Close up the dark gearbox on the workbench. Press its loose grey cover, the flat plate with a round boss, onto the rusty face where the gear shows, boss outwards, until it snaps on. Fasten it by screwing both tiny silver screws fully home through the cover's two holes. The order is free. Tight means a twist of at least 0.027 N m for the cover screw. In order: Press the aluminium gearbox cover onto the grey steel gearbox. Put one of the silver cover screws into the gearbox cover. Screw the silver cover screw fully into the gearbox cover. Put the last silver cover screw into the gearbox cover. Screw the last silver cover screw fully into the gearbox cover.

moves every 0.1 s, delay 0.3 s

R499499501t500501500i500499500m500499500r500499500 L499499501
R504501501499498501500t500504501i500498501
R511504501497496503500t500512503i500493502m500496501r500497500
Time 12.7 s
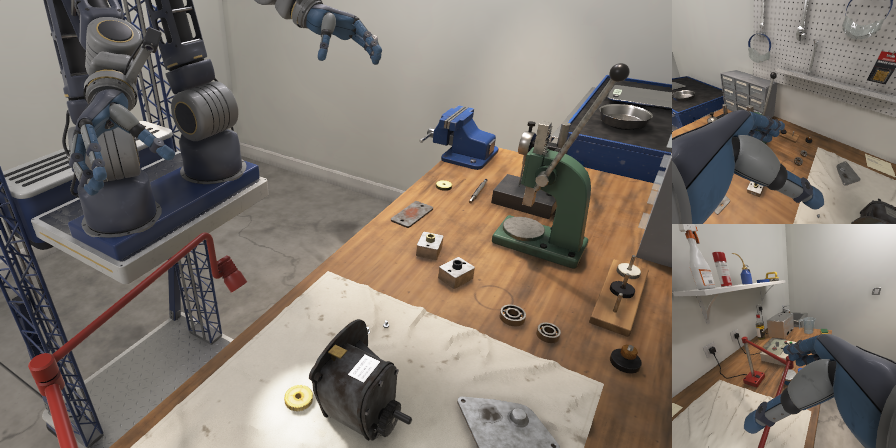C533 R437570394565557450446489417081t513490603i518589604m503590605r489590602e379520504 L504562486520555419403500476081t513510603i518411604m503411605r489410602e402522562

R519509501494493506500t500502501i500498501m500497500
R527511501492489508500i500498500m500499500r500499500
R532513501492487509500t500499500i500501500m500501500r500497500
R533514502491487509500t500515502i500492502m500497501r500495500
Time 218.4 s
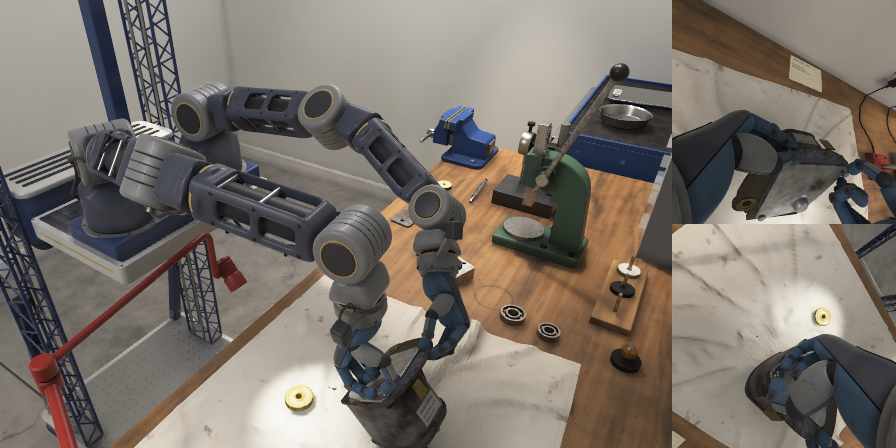C533 R513639365559571461431569521006t514526591i516553592m505537561r492534555e435584420 L530637384441528424431434529000t514466604i518455605m505454605r490454602e494595496

R498499500468462521500
R499499500469462521500 Lr501505498
R499499500469462521500e496482508
R499499500468462521500
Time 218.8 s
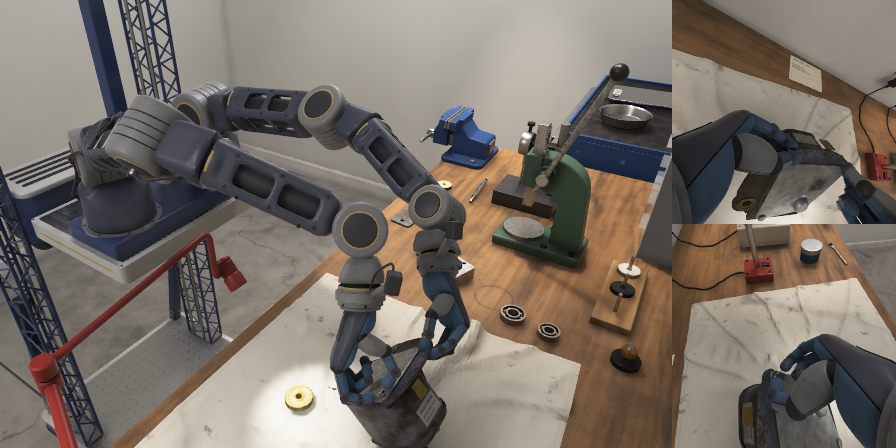C533 R513639364559571461422537449006t515526591i515553592m505537562r492534555e432572424 L530637384441528424431434529000t514466604i518455605m505454605r490454602e494595496

R499500500470465519500
R500500501482478511500
R500499501494492504500
hold
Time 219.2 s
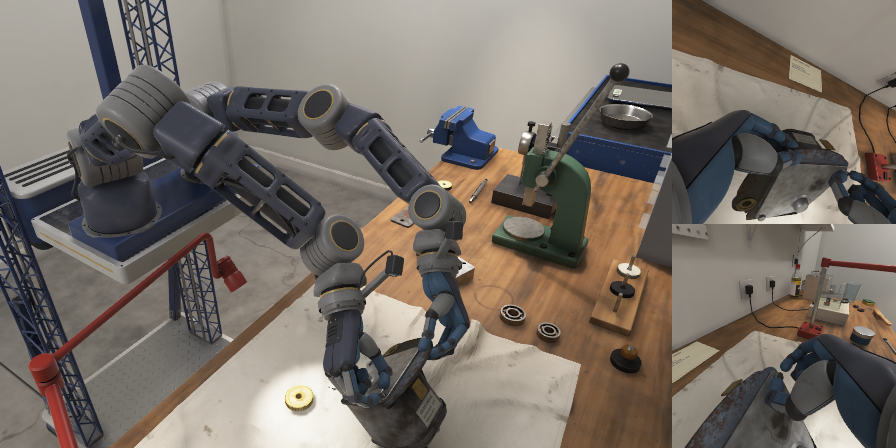C533 R512639364558571461462482409006t515526591i515553592m505537562r492534555e431565428 L530637384441528424431434529000t514466604i518455605m505454605r491454602e494595496

Rt500504500i500495500
hold
Rt500504500i501495500
Rt500501500
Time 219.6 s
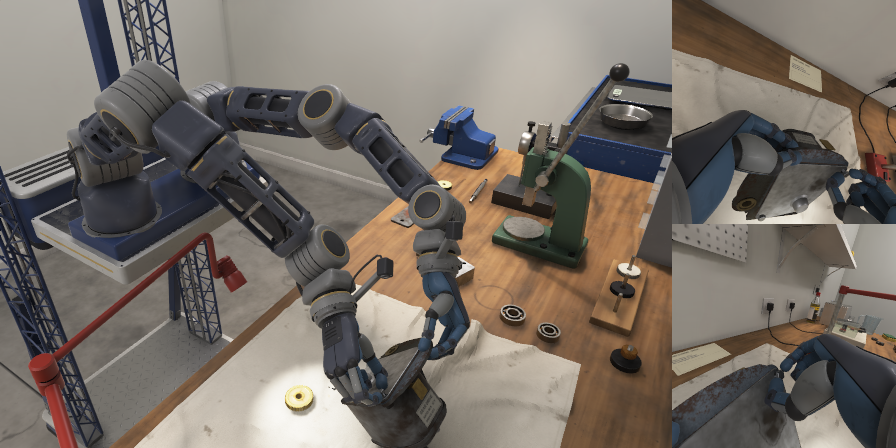C533 R513639364559571462469476408005t515527591i515552592m505537562r492534555e431564428 L530637384441528424431434529000t514466604i518455605m505454605r491454602e494595496

Rt500501498i500497498
Rt501504497i501495497m500500497r500500498
R499499500502503498500t501507496i501493496
R499499500513516491500t501506497r500500497
R499498501525530483500t501507497i501492496m500500497e504510495
R500498501531537479500r500500498
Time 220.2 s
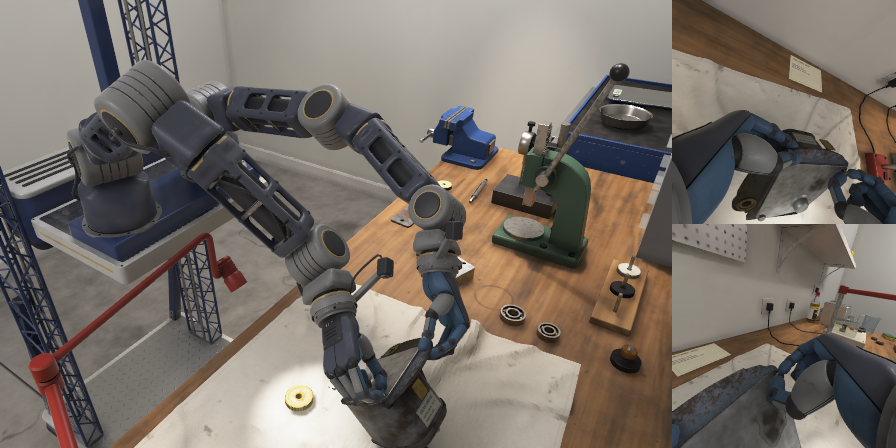C533 R513639364559571461468477408000t515530590i515548591m505537561r492534554e431564428 L530637384441528424431434529000t514466604i518455605m505454605r491454602e494595496

R500498501532539479500m500500497r500500498
R500499501532538479500t502508497m500500497r500500498
R499499501532538479500
R499498501532538479500m500500498r500500498
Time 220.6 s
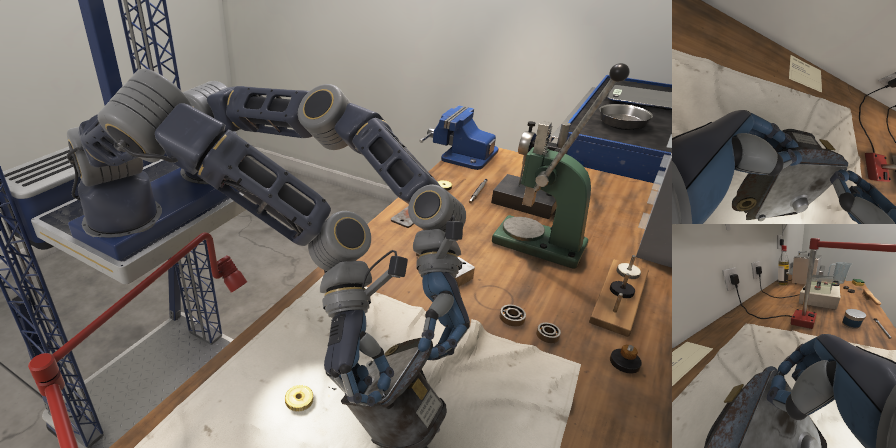C533 R513639364559571461430521432000t514530590i515548592m505537557r492534552e433570425 L530637383442528424431434529000t514466604i518455605m505454605r491454602e494595496

R500498501532538479500
R500498501532538479500m500501498r500501498
R500498501530536481500
R500499501518522488500
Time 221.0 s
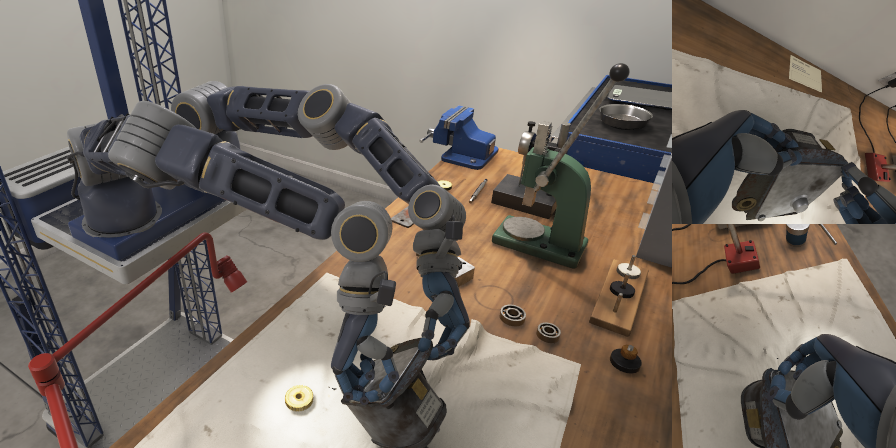C533 R513639364559571461423564499000t515530590i515548592m506537555r492534549e435581421 L530637384442528424431434529000t514466604i518455605m505454605r491454602e494595496

R499499501506507496500
R499499501r500501499
hold
R499499501500500500500t500505498i501494497
